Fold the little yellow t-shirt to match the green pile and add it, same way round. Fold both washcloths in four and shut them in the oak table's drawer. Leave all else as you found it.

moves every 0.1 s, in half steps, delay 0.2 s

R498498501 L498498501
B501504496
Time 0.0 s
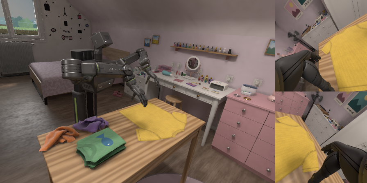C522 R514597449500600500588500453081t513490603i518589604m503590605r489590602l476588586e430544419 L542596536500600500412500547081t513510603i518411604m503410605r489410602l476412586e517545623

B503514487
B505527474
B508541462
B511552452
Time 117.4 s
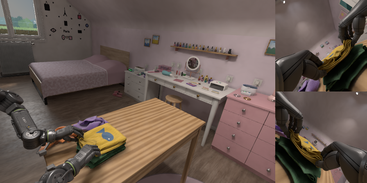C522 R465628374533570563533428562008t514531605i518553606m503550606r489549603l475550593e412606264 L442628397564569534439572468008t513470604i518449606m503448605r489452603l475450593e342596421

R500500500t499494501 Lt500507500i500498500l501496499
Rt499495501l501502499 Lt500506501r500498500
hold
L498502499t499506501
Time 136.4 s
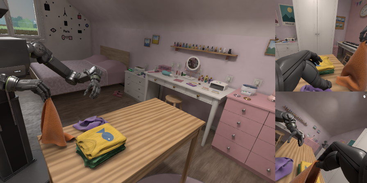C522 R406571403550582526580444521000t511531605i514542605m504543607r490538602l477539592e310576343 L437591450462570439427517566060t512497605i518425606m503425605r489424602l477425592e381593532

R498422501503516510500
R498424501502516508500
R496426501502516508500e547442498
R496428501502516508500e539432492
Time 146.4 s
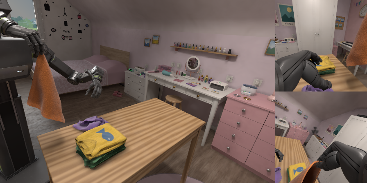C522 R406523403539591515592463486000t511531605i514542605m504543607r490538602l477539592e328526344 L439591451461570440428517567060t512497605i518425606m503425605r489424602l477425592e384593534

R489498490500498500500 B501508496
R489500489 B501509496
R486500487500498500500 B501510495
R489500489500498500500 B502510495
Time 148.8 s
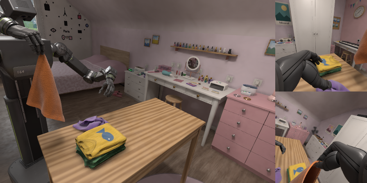C522 R407524403539591515592463486000t511531605i514542605m504543607r490538602l477539592e316531360 L457591461455570444435517574060t512497605i518425606m503425605r489424602l477425592e410593549

R482498478500496500500 B503518491
R482498480500496500500 B503518491
R482500480500496500500 B502518491
R480498479500496500500 B502518491
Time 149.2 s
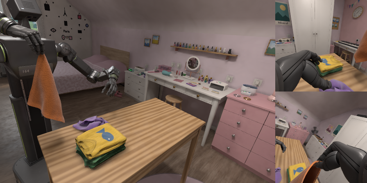C522 R407523403539591515592463485000t511531605i514542605m504543607r490538602l477539592e314532365 L461591463453570445437517576060t512497605i518425606m503425605r489424602l477425592e417593553

R478498479500494500500 B502518491
R480498479 B503519492
R480500479500496500500e473500501 B503519491
R482500478500496500500 B503519491
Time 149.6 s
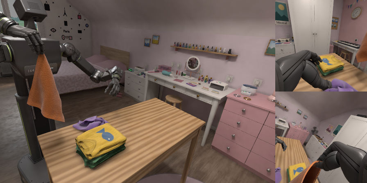C522 R406523403539591515592462485000t511531605i514542605m504543607r490538602l477539592e311534371 L465591465452570447439517578060t512497605i518425606m503425605r489424602l477425592e423593556

R482498478500496500500 B502518491
R478498479500496500500 B502518491
R478498479500496500500 B503518491
R480498479500496500500 B503519491
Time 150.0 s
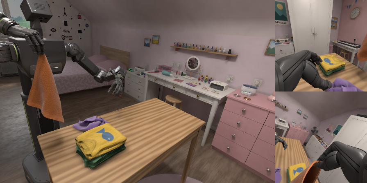C522 R407523403540591515592463485000t511531605i514542605m504543607r490538602l477539592e309534377 L470591468450569448441517579060t512497605i518425606m503425605r489424602l477425592e430593559

R482500478500494500500 B503519491
R482498480 B502519491
R480498480500496500500 B503518491
R480498480500496500500 B502518492
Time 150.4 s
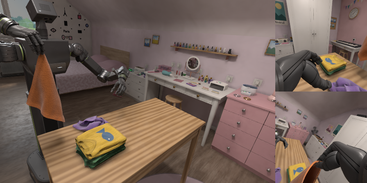C522 R407523403539591515592463485000t511531605i514542605m504543607r490538602l477539592e308535384 L475591469449570449443517581060t512497605i518425606m503425605r489424602l477425592e437593562

R480498479500496500500 B503518492
R482500478500496500500 B502518492
R482498480500496500500 B503518491
R483500482500496500500 B502517491
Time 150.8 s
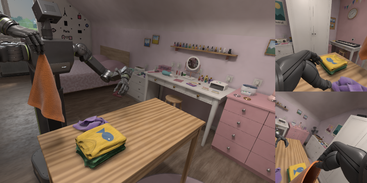C522 R407523403540591515591463485000t511531605i514542605m504543607r490538602l477539592e307535390 L479591471448570450445517582060t512497605i518425606m503425605r489424602l477425592e444593564

R480498480500496500500 B503517491
R480500480500496500500 B502517492
R480498480500496500500 B502517492
R483498484500496500500 B502516492
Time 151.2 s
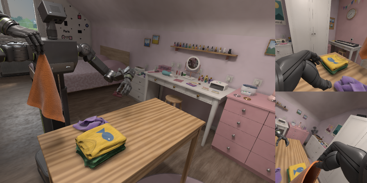C522 R407523403540591515591462485000t511531605i514542605m504543607r490538602l477539592e307536397 L483591472447570452447517583060t512497605i518425606m503425605r489424602l477425592e450593566

R483498484500496500500 B503516492
R483500482500496500500 B502516493
R485500481500496500500 B502516493
R483498484498496501500 B502515493
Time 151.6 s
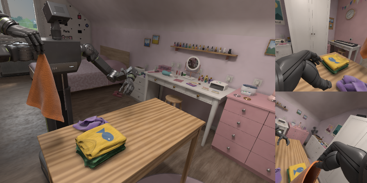C522 R406523404540591515591462485000t511531605i514542605m504543607r490538602l477539592e308537403 L487591474446570453449517584060t512497605i518425606m503425605r489424602l477425592e457593569

R483496484498496501500 B502515493
R485498483 B502514493
R486498485500496500500 B502514493
R486500485 B502513493
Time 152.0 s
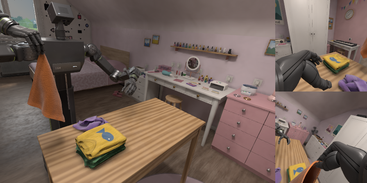C522 R407523404540591515592462485000t511531605i514542605m504543607r490538602l477539592e309537408 L491591475445570454451517585060t512497605i518425606m503425605r489424602l477425592e463593571

R486500485500496500500 B502513494
R486500487 B502513494
R486498487500498500500 B502512494
R487498489500498500500 B502512494
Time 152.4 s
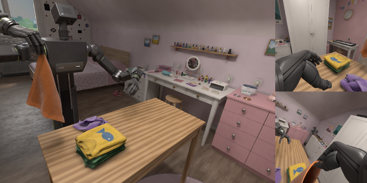C522 R407523403540591515592462485000t511531605i514542605m504543607r490538602l477539592e310537413 L495591476444570455453517586060t512497605i518425606m503425605r489424602l477425592e468593572

R487498489500498500500 B501511495
R487498489500496500500 B501511495
R489498490 B501510495
R489498490 B502510495
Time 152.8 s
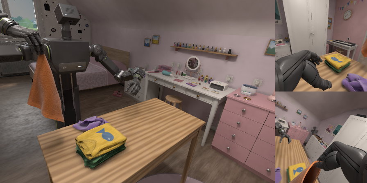C522 R407523403540591515591463485000t511531605i514542605m504543607r490538602l477539592e311537417 L498591477443570456454517587060t512497605i518425606m503425605r489424602l477425592e473593573

R491500490500498500500 B501509496
R491500490 B501508496
R490498492500498500500 B501508496
R488498495 B501507496
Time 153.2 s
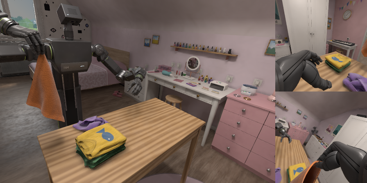C522 R407523403540591515592463485000t511531605i514542605m504543607r490538602l477539592e313538420 L500591477443570457455517588060t512497605i518425606m503425605r489424602l477425592e476593574

R492498494500498500500 B501507497
R492500494 B501506497
B501506497
R495500495 B501505498
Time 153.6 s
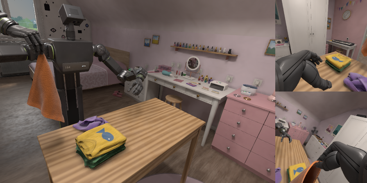C522 R406523403540591515591462485000t511531605i514542605m504543607r490538602l477539592e314538423 L502591478442570457456517588060t512497605i518425606m503425605r489424602l477425592e479593575

R493498498 B501504498
R493498498500498500500 B500504498
R495498497
R496498499 B500503499
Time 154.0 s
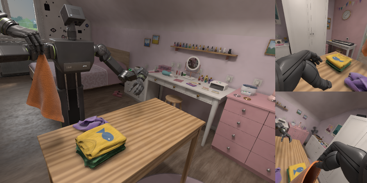C522 R406523403540591515591463485000t511531605i514542605m504543607r490538602l477539592e315538425 L503591478442570458457517588060t512497605i518425606m503425605r489424602l477425592e481593575

hold
hold
R498498501
R496498501
